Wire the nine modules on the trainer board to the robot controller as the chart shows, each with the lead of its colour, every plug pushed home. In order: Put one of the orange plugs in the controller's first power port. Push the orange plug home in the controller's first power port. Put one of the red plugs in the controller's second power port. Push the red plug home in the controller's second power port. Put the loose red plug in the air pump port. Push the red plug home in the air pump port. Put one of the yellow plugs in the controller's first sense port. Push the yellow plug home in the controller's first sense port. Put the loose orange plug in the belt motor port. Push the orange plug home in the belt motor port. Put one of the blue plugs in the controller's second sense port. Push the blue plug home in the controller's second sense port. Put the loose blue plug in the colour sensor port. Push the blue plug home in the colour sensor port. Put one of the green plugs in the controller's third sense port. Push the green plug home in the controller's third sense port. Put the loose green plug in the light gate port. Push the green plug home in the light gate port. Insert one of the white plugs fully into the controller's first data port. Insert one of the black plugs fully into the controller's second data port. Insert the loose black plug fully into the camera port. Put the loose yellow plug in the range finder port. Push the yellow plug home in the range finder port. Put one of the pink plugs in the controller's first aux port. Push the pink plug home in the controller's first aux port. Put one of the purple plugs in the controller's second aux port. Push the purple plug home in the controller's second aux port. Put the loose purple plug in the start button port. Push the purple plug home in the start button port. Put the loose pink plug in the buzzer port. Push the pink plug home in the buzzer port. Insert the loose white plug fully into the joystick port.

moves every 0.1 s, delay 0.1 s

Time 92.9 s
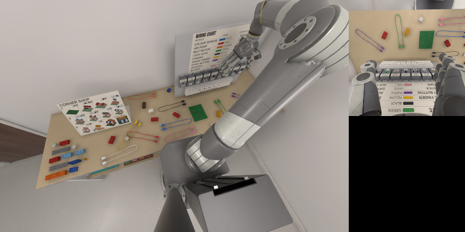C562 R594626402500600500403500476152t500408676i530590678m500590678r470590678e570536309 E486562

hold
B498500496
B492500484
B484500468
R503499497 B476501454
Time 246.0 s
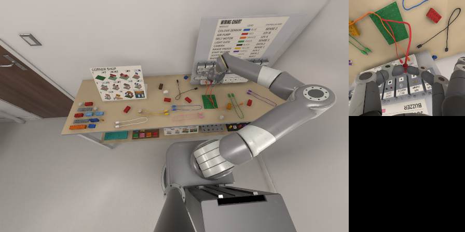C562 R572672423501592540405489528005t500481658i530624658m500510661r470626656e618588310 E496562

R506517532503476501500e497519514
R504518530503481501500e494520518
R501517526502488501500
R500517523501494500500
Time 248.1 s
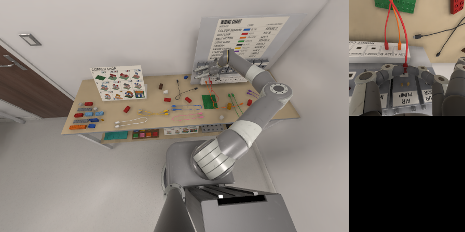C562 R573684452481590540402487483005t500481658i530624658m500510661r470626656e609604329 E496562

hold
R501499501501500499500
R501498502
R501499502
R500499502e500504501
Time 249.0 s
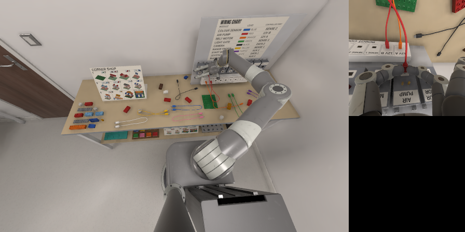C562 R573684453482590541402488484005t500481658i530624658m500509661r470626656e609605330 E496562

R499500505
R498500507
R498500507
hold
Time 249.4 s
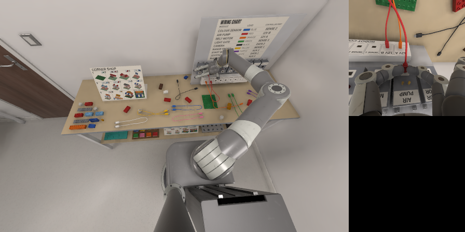C562 R573684454482590541402488484005t500481658i530624658m500509661r470626656e608605331 E496562

hold
R499500506501497500500
R499500506501495500500
hold
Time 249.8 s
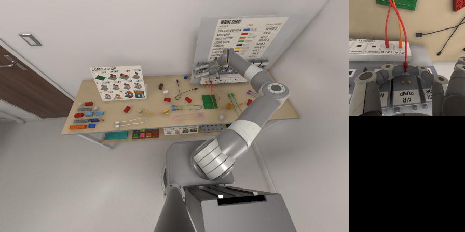C562 R573684454482590540402488482005t500481658i530624658m500509661r470626656e608606332 E496562

hold
R498500506
hold
R497500506
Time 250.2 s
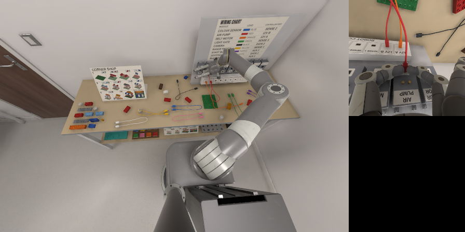C562 R573684454481589540403488480005t500481658i530624658m500509661r470626656e608606332 E496562

R497499506
R496499506
R495498506
hold
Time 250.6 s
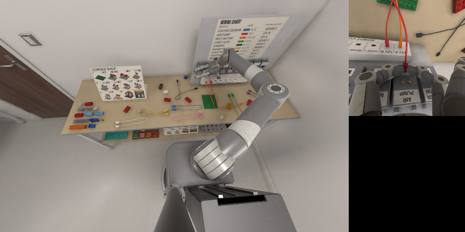C562 R573684454481590540403488480005t500481658i530624658m500509661r470626656e608606332 E496562

R496498505
hold
R496500504
hold
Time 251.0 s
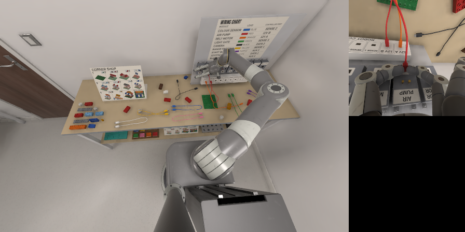C562 R573683454481590540403488481005t500481658i530624658m500509661r470626656e607605332 E496562

hold
R498500503500499500500t500510495i500502498m500485491
R500500502t500500501i500501500m500499500
R500500501t500498500m500501500
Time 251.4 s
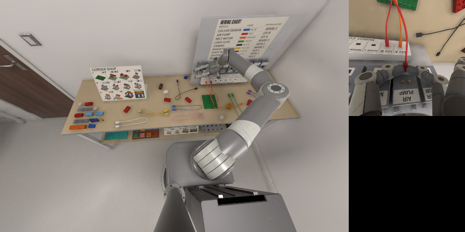C562 R573683454481590540403488480005t500481658i530624658m500509661r470626656e607605331 E496562

R500500500501499500500t500497500m500503500
R500501497505500500500t500495500m500505500
R502501495511502500500t500493500m500511500
R503503491518504501500t500497499m500509499r500499501e528512465
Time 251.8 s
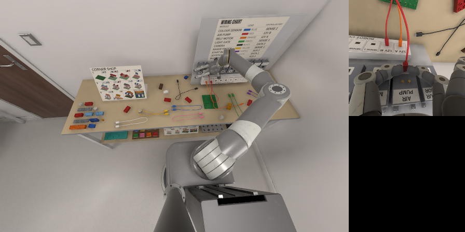C562 R574683454481588543403489479010t500478659i530624658m500512661r470626656e609606329 E496562

R502505489523504502500t500501499e531521458
R499506489523504503500m500502499e526525461
R497507491519503502500e518522470
R496507494515501501500e511518480
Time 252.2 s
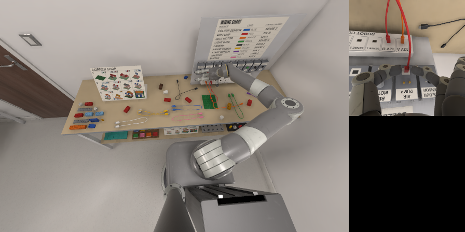C562 R574686451483571568402492483021t500476658i530624658m500520660r470625656e621613314 E496562

R498505496508500501500e505512489
Re502503496
hold
R499501500
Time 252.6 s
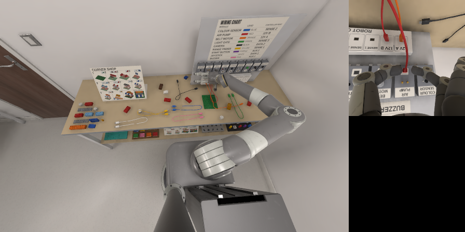C562 R574686449483561577402493483020t500477658i530624658m500520660r470625657e624617308 E496562

Rt500505500m500495500
hold
Rm500495500
Rt500499500m500499500
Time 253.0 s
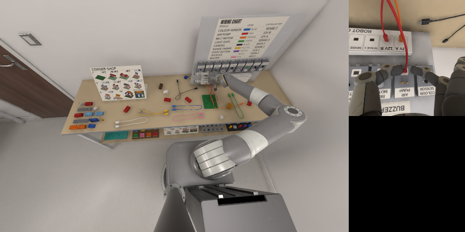C562 R574686449482561577402493483014t500480658i530624658m500517660r470625657e624617308 E496562

Rt500504498i500499501m500492496r500496503
Rt500499500i500501499m500499500r500500501
Rt500505498i500499501m500492497r500497503
Rt500500501i500502498m500502502r500502498
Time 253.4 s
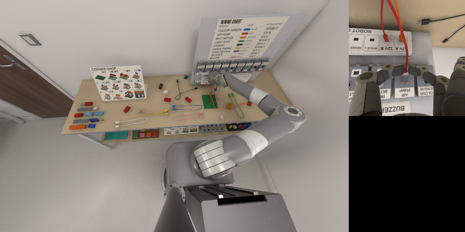C562 R574686449482561577402493483006t500482657i530623659m500512658r470623658e624617308 E496562

Rt500501501
R500500501m500504502r500502498
R500500502
R499500503i500503497
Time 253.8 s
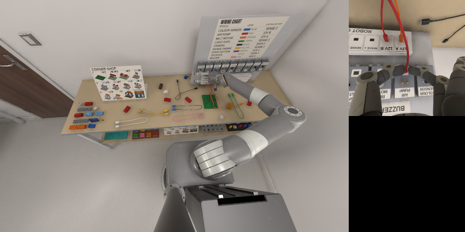C562 R574686449482561577402493483006t500483658i530623659m500513660r470624657e624617309 E496562

R499500504
R500499504
R500498504
R500499505
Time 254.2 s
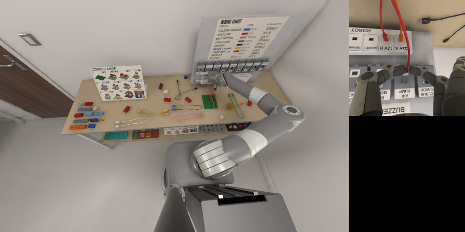C562 R573686450482561577402493483006t500484657i530623659m500514660r470625657e623616310 E496562

R499500506
R498500508
R498500510t500498503
R497500511t500497504
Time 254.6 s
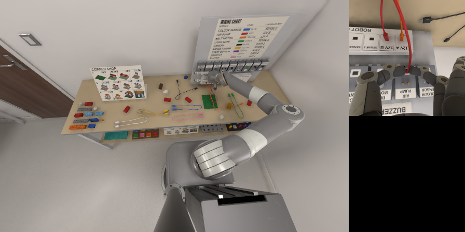C562 R574686452483561577402493484005t500486655i530622659m500514660r470625657e622616311 E496562

R497501510t500497505
Rt500495506
R496500507t500494507
R497500503t500493508
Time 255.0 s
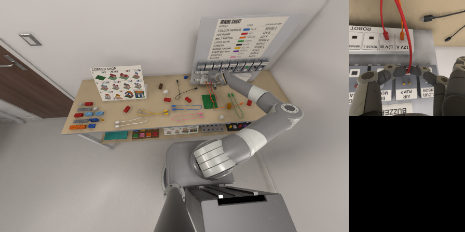C562 R574686453483561577402493484004t500487654i530622659m500514660r470625657e622616313 E496562

R497499501t500493508
Rt500493508
hold
Rt500493506
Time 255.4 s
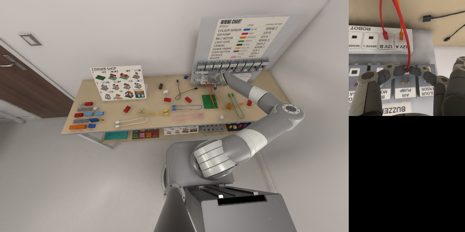C562 R574686452483561577402493484006t500485657i530622659m500514660r470625657e622616311 E496562

R498502505
R498502506
R498502508
R498503511t500493506
R498503513
R497502513t500492507
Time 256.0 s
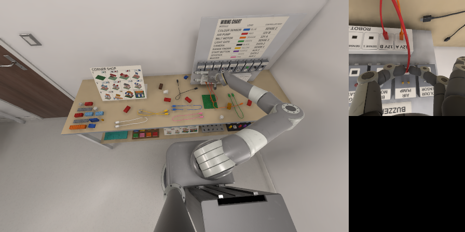C562 R574686453483561577402493484006t500485657i530622659m500514660r470625657e622616312 E496562

R496501513t500490508
R496501510
R497500505t500493505i500502498m500498499
R497500502t500498502i500500499m500495497r500496504
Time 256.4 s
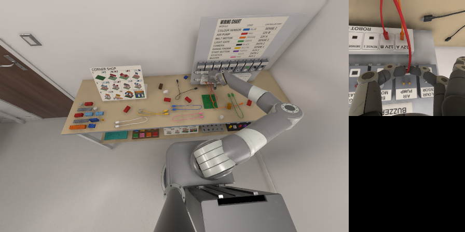C562 R574686453483561577402493484005t500486655i530622659m500514660r470625657e622616313 E496562

Rt500498502i500504497m500501500r500500501e500502501
Rt500498503m500502501
R498500503i500505496r500501499
Rt500498504r500501499
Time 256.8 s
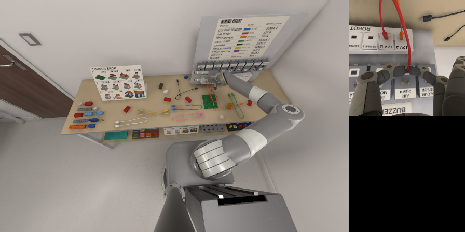C562 R574685452483561577402493484005t500485655i530623659m500513659r470624658e622616311 E496562

R498500502t500489504m500508500
R498498500t500484504m500510500
R499495495t500483504
R502488487t500485503
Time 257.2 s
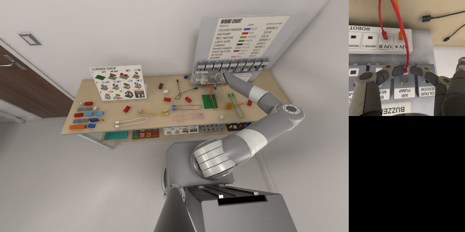C562 R573685451482561577402493483017t500480657i530625657m500520660r470623659e623616311 E496562

R503481476t500498500
R501474465500501500500t500504498
R496473458498503500500e511479468
R486477455495506499500e507478475
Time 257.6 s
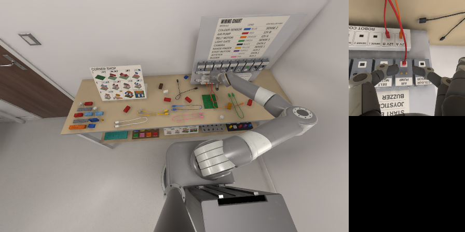C562 R574677441483561577401493484030t500470659i530625657m500524660r470623659e626610301 E496562

R475484455491510499500e500476491
R462495457487515500500e492472512
R453502458485519501500
R448506458484521501500r500502498
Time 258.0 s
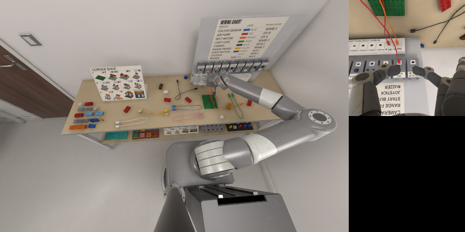C562 R564671422495570571400492500027t500473658i530625657m500524660r470623658e627601297 E496562

R446507458483522502500e468472552
R446508458482523504500e465481553
R445509460483523505500e464490552
R444510463486523505500r500503497e462498551
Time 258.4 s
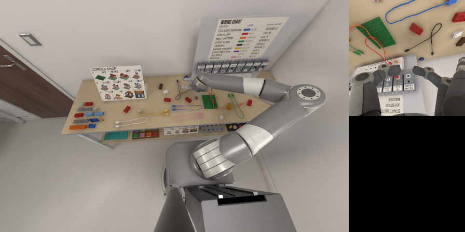C562 R542674403511585552406492534027t500473658i530625657m500524660r470623659e615589317 E496562

R443514467490523505500e455506552
R441518474494524503500e449513554
R442520481497524501500e442520553
R444522486500523499500e437523548
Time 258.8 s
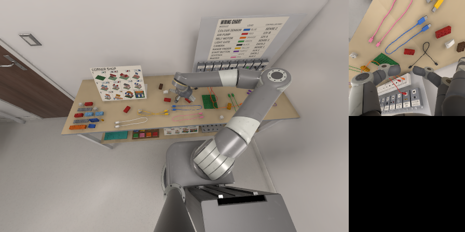C562 R517680388520592533425493566027t500473658i530625657m500524660r470622659e595592339 E496562

R446522488501522498500e433522541
R445523488501522498500e429522534
R445524489502522498500e428522526
R450526490501521498500e436525518
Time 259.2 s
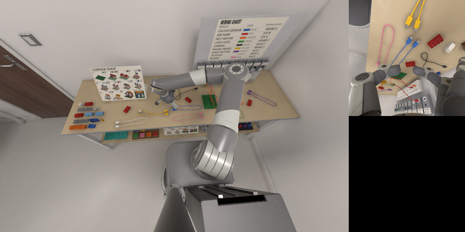C562 R493690382533591524453493588027t500473658i530625657m500524660r470622659e566601358 E496562

R460528492501518498500e448527511
R475528494501513499500e464528506
R488527497500507499500
R498521500500503500500
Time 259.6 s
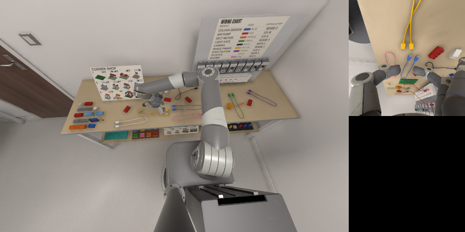C562 R476702378542589515479493598027t500473658i530625657m500524660r470622659e542613363 E496562

R503514500
R503506501
hold
R500500500
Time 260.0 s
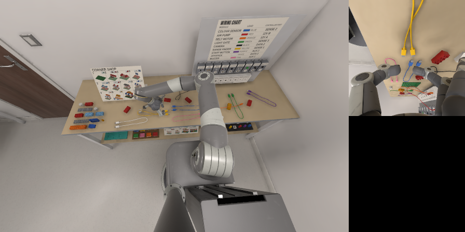C562 R476710378543589514482493598027t500473658i530625657m500524660r470622659e540618363 E496562

hold
R500500500
R499505499
R497511499500499500500e497504500
R494520498500497501500e493505500
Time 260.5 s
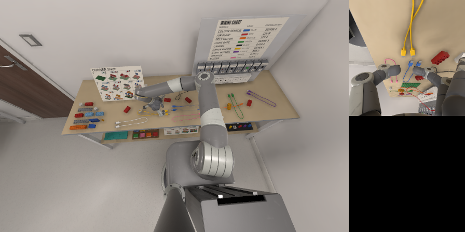C562 R476711378542589514482493598027t500473658i530625657m500524660r470622659e540619363 E496562

R493528497500497501500
R494531496500497500500
R497531497500497500500
R502523499e497505500
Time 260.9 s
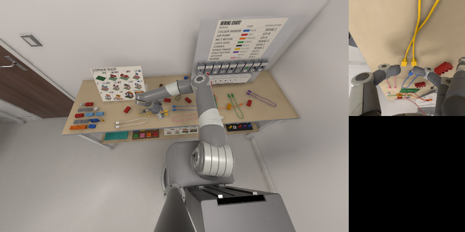C562 R473723377542590515478494597027t500473658i530625657m500524660r470622659e536624363 E496562

R507515500500498501500e502498501
R510508502e510501500
R512504503500500501500e512500500
R510502503e509498500
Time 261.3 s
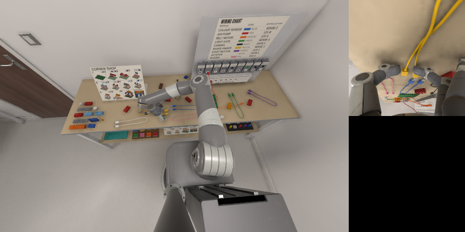C562 R475729377541590517475494597027t500473658i530625657m500524660r470622659e536624363 E496562

R508502502e507500500
R506502501t500500501m500501501e507503499
R504502501e505503499
Re501500500
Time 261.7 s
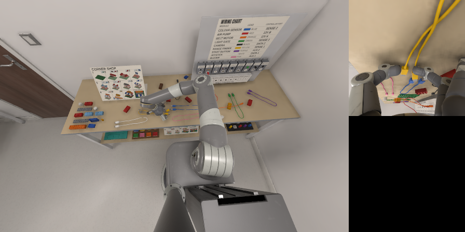C562 R479729378540590516475493597026t500474657i530625657m500523659r470622659e540624363 E496562

R501502500
Rt500499502
Rm500501501
hold
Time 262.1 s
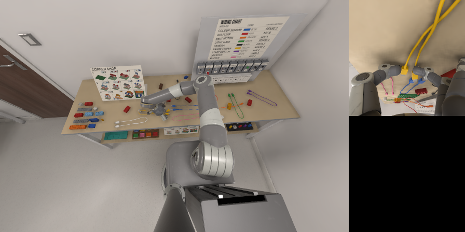C562 R479729378540590516475493597026t500474657i530625657m500524660r470622659e540624363 E496562

Rt500502502m500497501r500503498
Rt500504501m500495501
Rm500495500
Rt500504500m500494500
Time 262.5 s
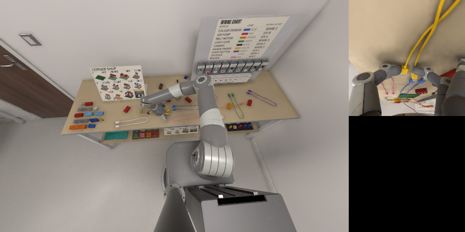C562 R479729378540590516476493597023t500476658i530625657m500522660r470624658e540624363 E496562

Rt500503500m500495500
Rt500503500m500495500
Rt500503500m500495500
Rt500499500m500499500
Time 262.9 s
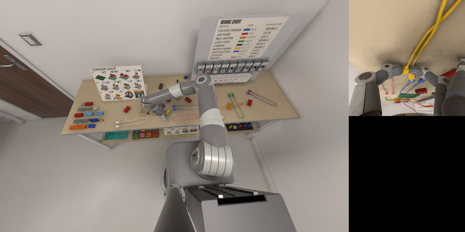C562 R479729378540590517476493597014t500480658i530625657m500517660r470625657e540624363 E496562

Rt500505497i500497502m500490495r500497503
Rt500511494i500494505m500480489r500493506
Rt500517490i500493506m500474483r500493506
Ri500492506m500474484r500492506
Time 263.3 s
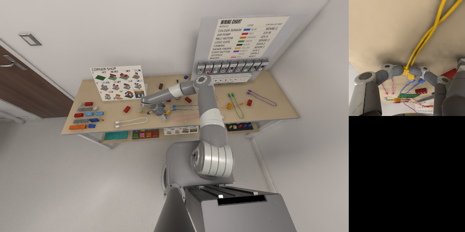C562 R479729378540590517476493597011t500480657i530623658m500515659r470622659e540624363 E496562

Ri500492506r500492506
Rt500517490i500492506m500474484r500492506
Rt500518490i500492506r500492505
Rm500474483r500492505
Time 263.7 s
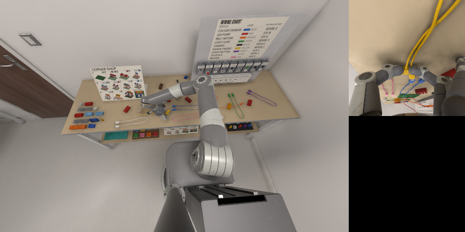C562 R479729378540590517476492597010t500481658i530620661m500514659r470612667e540624363 E496562

Rr500492505
R501500500i500492506r500492505
R501497500
R501493499
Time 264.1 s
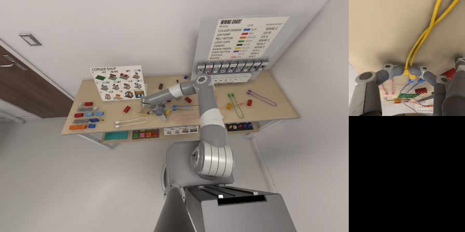C562 R479729378540590518475492597010t500481658i530619662m500514660r470602673e540624363 E496562

R501489499t500518489i500492505m500473482
R500486500t500517490i500492505m500474483r500499500
R500483500t500514492i500492505m500479487r500498501
R500483500t500510494i500492505m500484491r500496502e503492500
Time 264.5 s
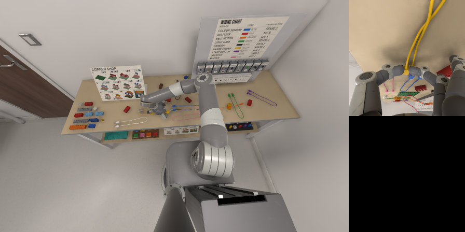C562 R479725378540590517475493597009t500482658i530609668m500514660r470599675e541620363 E496562

R500485500t500509496i500492505m500486493e502494500
R500491500i500491504r500499500
Ri500492504
hold
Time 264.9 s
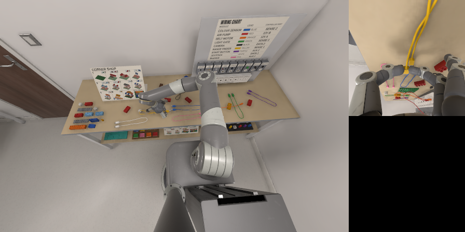C562 R479719378540590517475493597009t500482658i530599674m500514660r470595677e542617363 E496562

Rr500499500
Ri500507497r500506497
Rt500508495i500516491r500516491
Ri500516491r500516491
